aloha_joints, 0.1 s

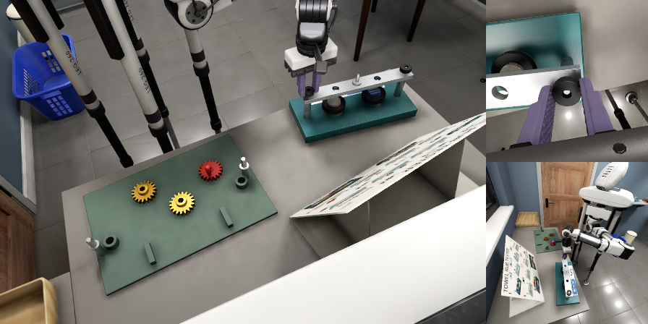R joints -52 95 77 128 78 97 -31, 598 -82 953, 0 0 -100, -73 -69 0, 27. Torso joints 603. Camera 770 -746 1580, -31 51 -80, 91 39 -10
[-0.901, 1.661, 1.340, 2.237, 1.357, 1.696, -0.544, 0.25, 0.603]

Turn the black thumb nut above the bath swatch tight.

[-0.895, 1.660, 1.352, 2.231, 1.361, 1.695, 0.003, 0.00, 0.603]
